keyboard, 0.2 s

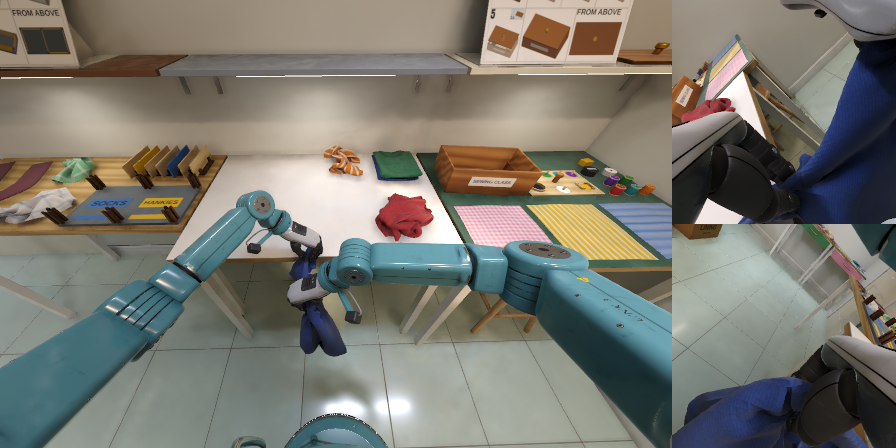R -69 545 232, 0 100 0, -100 0 7, 0, tips -5 47 118, 19 35 119, 8 49 126. L -80 537 380, 0 100 1, -100 0 -5, 1, tips 8 -36 124, 21 -50 125, 7 -54 126. Base. Head -1 46. Camera 1339, 0 72 69, 100 0 0

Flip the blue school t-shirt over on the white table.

R> r1 s4 L> s3 x1
